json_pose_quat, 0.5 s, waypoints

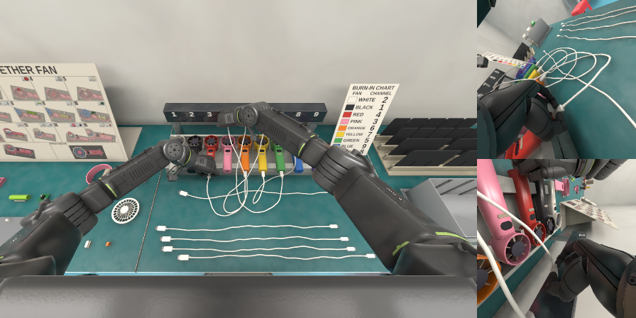R 669 45 144, 69 3 -73, -10 99 -5, 5, tips 16 26 90, 16 50 92, 5 38 52, -9 36 47, -18 35 43. L 484 111 47, 13 -5 -99, 4 100 -5, 2, tips 17 -28 90, 16 -48 91, 6 -38 52, -9 -37 47, -19 -35 42. Base. Head 0 56. Camera 120 0 695, 56 0 -83, 0 -100 0
{"right": {"position": [0.669, 0.045, 0.144], "rotation": [0.369, -0.053, 0.928, -0.004], "gripper": 0.005, "thumb": [0.016, 0.026, 0.090], "index": [0.016, 0.050, 0.092], "middle": [0.005, 0.038, 0.052], "ring": [-0.009, 0.036, 0.047], "little": [-0.018, 0.035, 0.043]}, "left": {"position": [0.484, 0.111, 0.047], "rotation": [0.065, 0.017, 0.997, -0.026], "gripper": 0.002, "thumb": [0.017, -0.028, 0.090], "index": [0.016, -0.048, 0.091], "middle": [0.006, -0.038, 0.052], "ring": [-0.009, -0.037, 0.047], "little": [-0.019, -0.035, 0.042]}, "base": [0.000, 0.000, 0.000], "head": [0.000, 0.976]}

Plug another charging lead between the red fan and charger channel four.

{"right": {"position": [0.675, 0.045, 0.143], "gripper": 0.000, "thumb": [0.016, 0.047, 0.078], "index": [0.019, 0.031, 0.079], "little": [-0.018, 0.034, 0.043]}, "left": {"position": [0.492, 0.112, 0.045], "rotation": [0.064, 0.017, 0.998, -0.018], "gripper": 0.000, "thumb": [0.018, -0.049, 0.078], "index": [0.020, -0.030, 0.077], "middle": [0.006, -0.038, 0.053], "ring": [-0.009, -0.036, 0.047], "little": [-0.018, -0.035, 0.043]}}
